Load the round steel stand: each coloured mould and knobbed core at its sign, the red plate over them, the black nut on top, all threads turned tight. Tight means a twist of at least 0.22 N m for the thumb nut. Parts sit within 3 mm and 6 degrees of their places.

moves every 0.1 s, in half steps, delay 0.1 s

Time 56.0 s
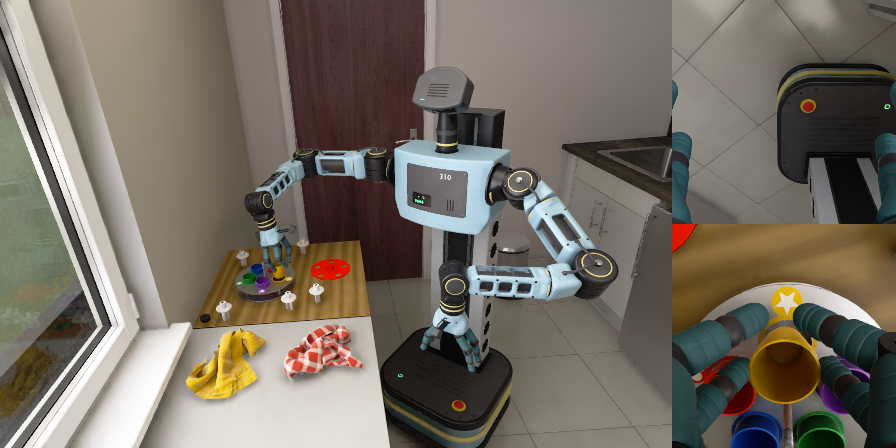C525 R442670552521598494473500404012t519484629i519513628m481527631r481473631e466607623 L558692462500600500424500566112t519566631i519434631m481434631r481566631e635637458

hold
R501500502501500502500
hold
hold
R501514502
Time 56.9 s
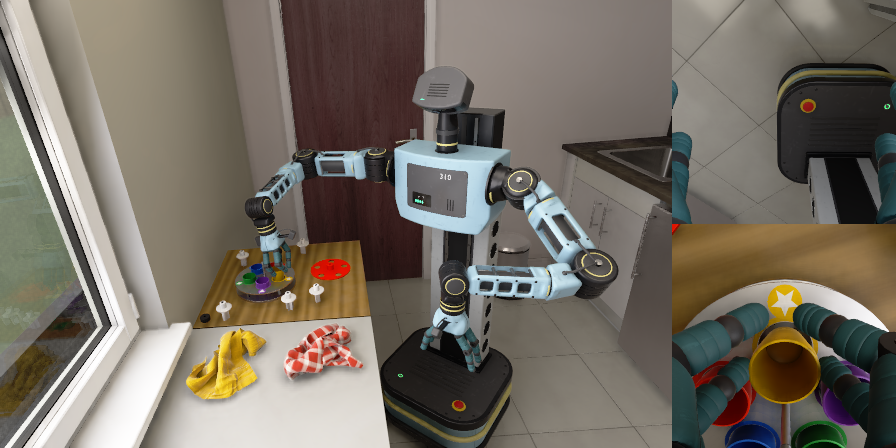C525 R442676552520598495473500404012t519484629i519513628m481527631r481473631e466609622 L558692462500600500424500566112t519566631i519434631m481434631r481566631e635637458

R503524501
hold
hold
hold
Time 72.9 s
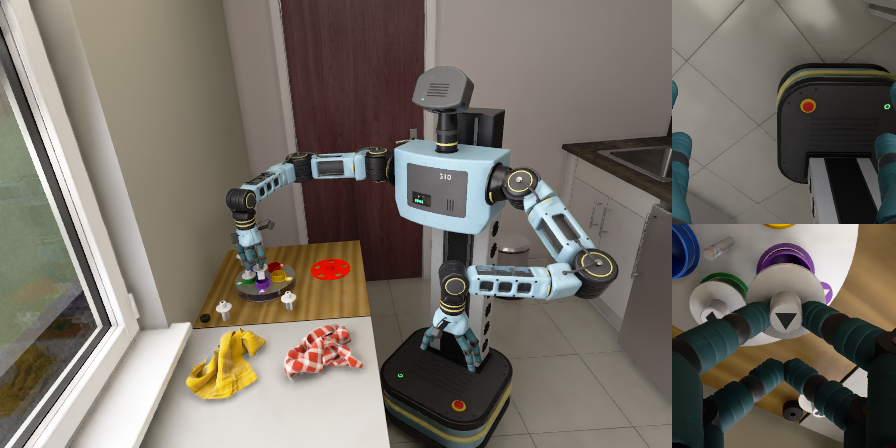C525 R422663541500600500556500417012t519487631i519515631m481506628r481493628e461606607 L558692462500600500424500566112t519566631i519434631m481434631r481566631e635637458

hold
R503514501
R503528501
R503540501
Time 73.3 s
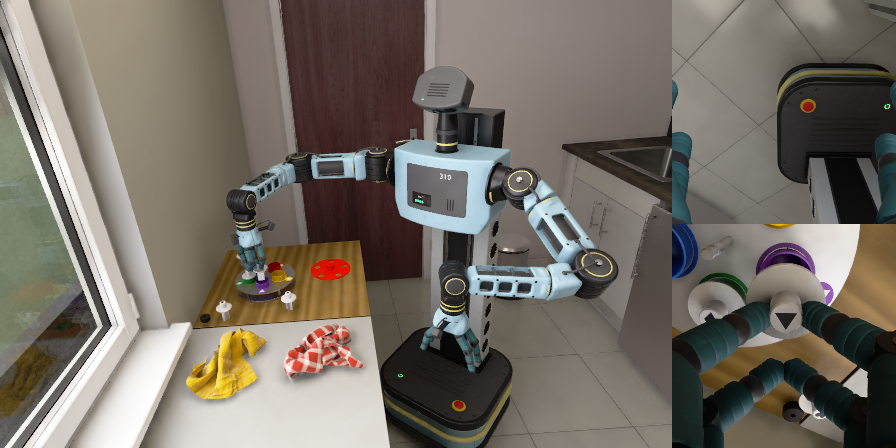C525 R422665541500600500556500417012t519487631i519515631m481506628r481493628e461607607 L558692462500600500424500566112t519566631i519434631m481434631r481566631e635637458

R503542501
R503540501
R503534503
R503526501
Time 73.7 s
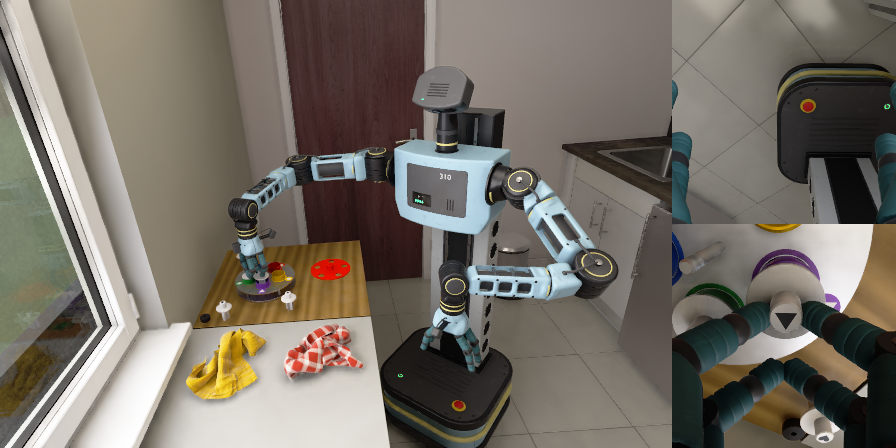C525 R422672541500600500556500417012t519487631i519515631m481506628r481493628e461609607 L558692462500600500424500566112t519566631i519434631m481434631r481566631e635637458

R503518501
hold
hold
hold
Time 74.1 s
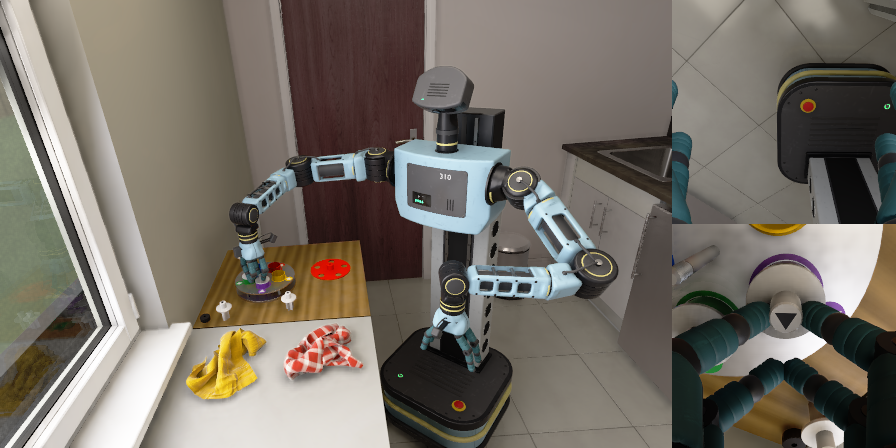C525 R422674541500600500556500417012t519487631i519515631m481506628r481493628e461610607 L558692462500600500424500566112t519566631i519434631m481434631r481566631e635637458

Rt500507497i500489496m500496498r500503498
R501496502t500502499i500496499m500499499r500501499
R501494502t500499500i500501500m500501500r500499500
R503488501t500497500i500503500m500503500r500497500
R509476495t500495500i500505500m500505501r500495501
R518466485500498500500t500483500i500517499m500520502r500481502
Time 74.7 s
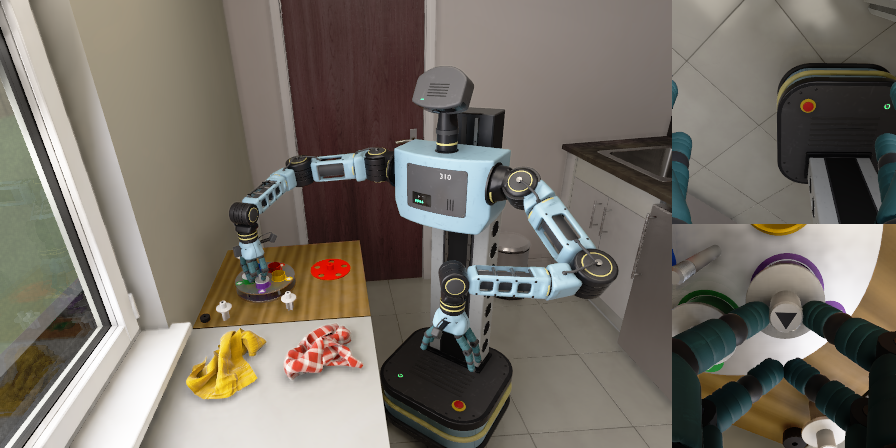C525 R422673541500600500556500417017t519484631i519518631m481508628r481491628e461609607 L558692462500600500424500566112t519566631i519434631m481434631r481566631e635637458

R539464463500492500500i500514500m500521502r500480502e495486482
R563470441500484500500t500489500i500509500m500518502r500483502e495490470
R580482424500478500500t500497500e494490462
R588492417500476500500r500495501
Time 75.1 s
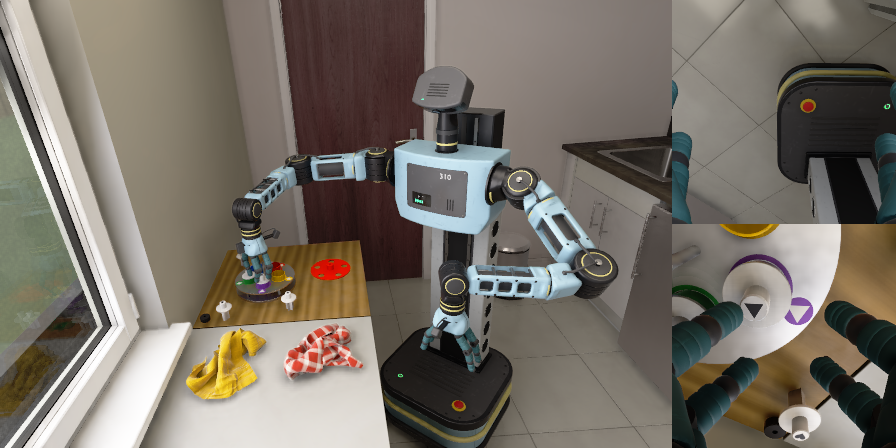C525 R429668535500600500560500420046t519469631i519531631m481528631r481473631e461607604 L558692462500600500424500566112t519566631i519434631m481434631r481566631e635637458

R585502422500478500500
R576510432500480500500m500502500
R558518450
R538522466m500501500
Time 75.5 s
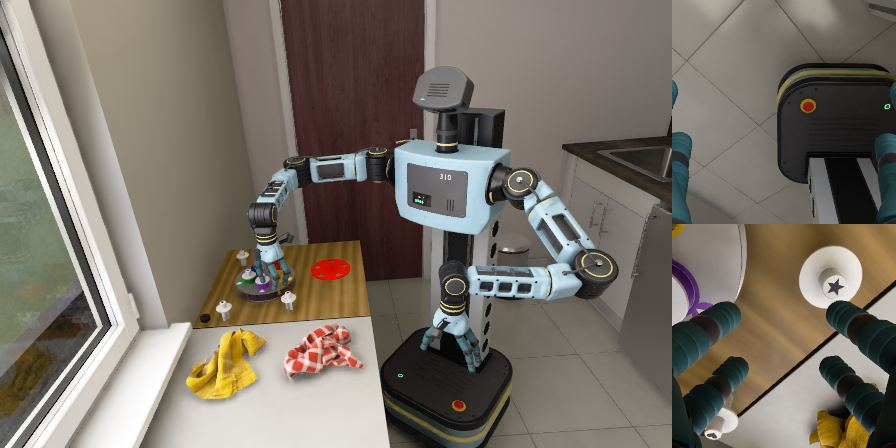C525 R442669522499600500570501428046t519469631i519531631m481530631r481469631e460608596 L558692462500600500424500566112t519566631i519434631m481434631r481566631e635637458

R521518483
hold
hold
hold
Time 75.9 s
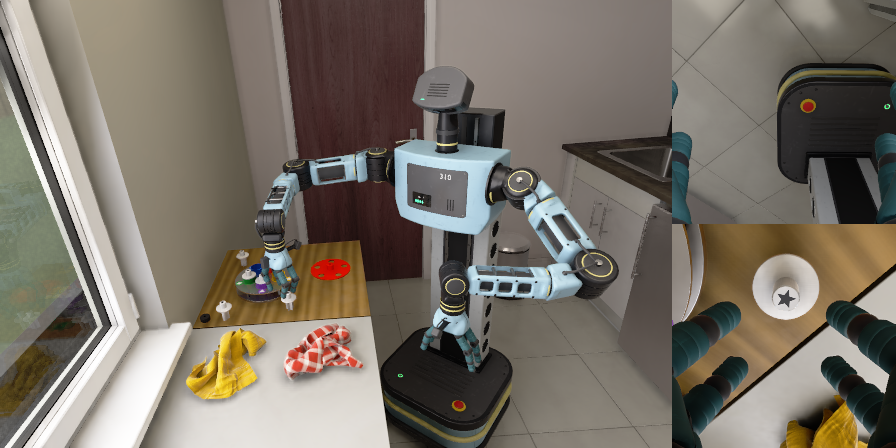C525 R446672519500600500571500429046t519469631i519531631m481531631r481469631e460609594 L558692462500600500424500566112t519566631i519434631m481434631r481566631e635637458

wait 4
R501498502
hold
hold
R501512502t500512500i500488500m500488500r500512500
R501524502
R501532502t500512500i500487500m500488500r500513500
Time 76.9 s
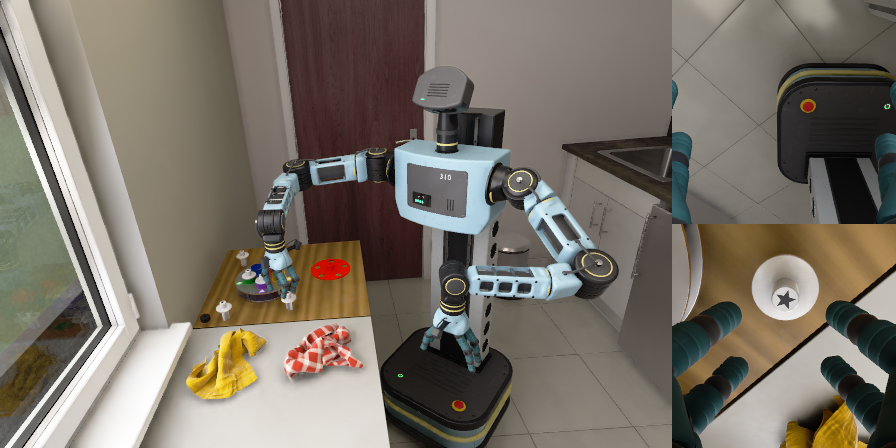C525 R446673519500600500571500429035t519475631i519526631m481526631r481474632e460610594 L558692462500600500424500566112t519566631i519434631m481434631r481566631e635637458

R503532501t500511500i500488500m500487500r500512500
R503526501t500504499i500495499m500495499r500505499
R503518501t500504500i500495500m500496500r500505500
Rt500503499i500495499m500497499r500504499
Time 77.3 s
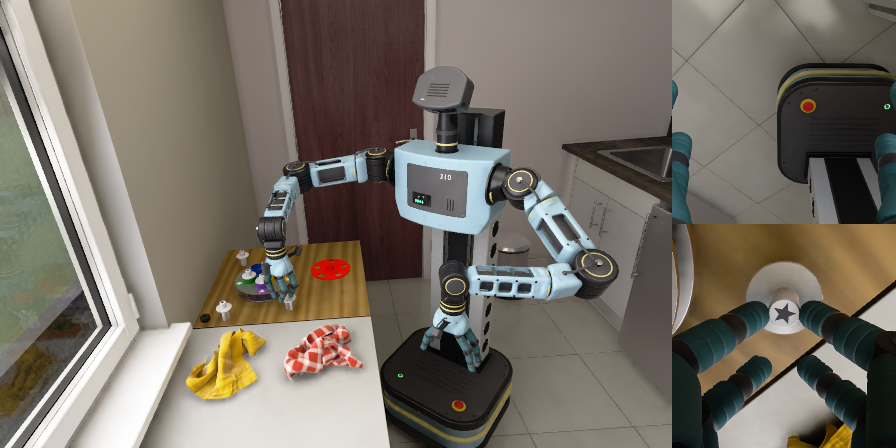C525 R446678519500600500571500429015t519485631i519516631m481515631r481486631e460611593 L558692462500600500424500566112t519566631i519434631m481434631r481566631e635637458

Rt500506498i500491497m500492497r500508497
Rt500509496i500486494m500488495r500512495
Ri500486494
hold
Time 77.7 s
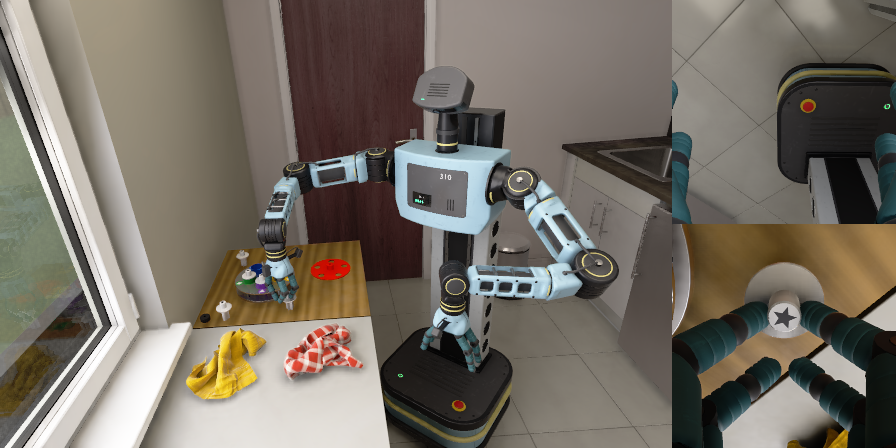C525 R446679519500600500571500429012t519486631i519515631m481507628r481494628e460611593 L558692462500600500424500566112t519566631i519434631m481434631r481566631e635637458

hold
R500482504500496500500r500504498
R498462511500488500500
R495442530500464500500
R491434549500436500500
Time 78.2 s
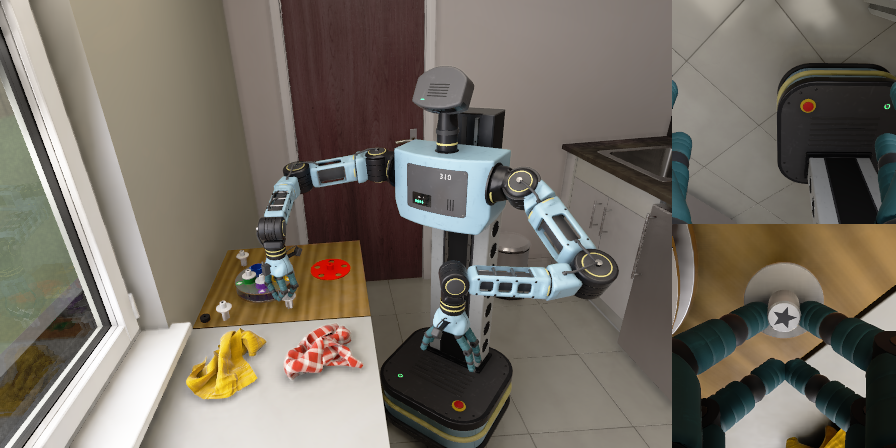C525 R445675520500600500574500432012t519486630i519514631m481507628r481494628e460610596 L558692462500600500424500566112t519566631i519434631m481434631r481566631e635637458

R490438564500414500500e503476557
R489448571500402500500e507480562
R489458577502398499500e509482567
R489466582502400499500
